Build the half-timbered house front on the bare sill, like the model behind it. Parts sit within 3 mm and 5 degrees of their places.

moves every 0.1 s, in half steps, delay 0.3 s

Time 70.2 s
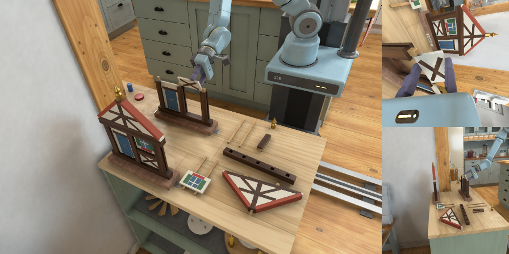C541 R496621445454538420482407467049e541537531

R498500496498500501500
R499500498496500502500
R501500502489500505500
R503500507481500511500
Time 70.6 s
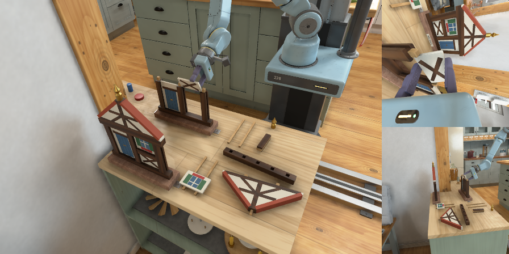C541 R496621445454538420482407467049e541537530

R505500511474500515500
R508502512472500516500
R510504515470500516500
R510506515471500518500
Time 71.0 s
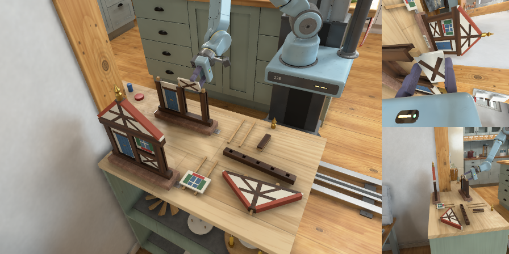C541 R496621445452529417486404475049e537540533

R504504509481500511500
hold
hold
R500500500
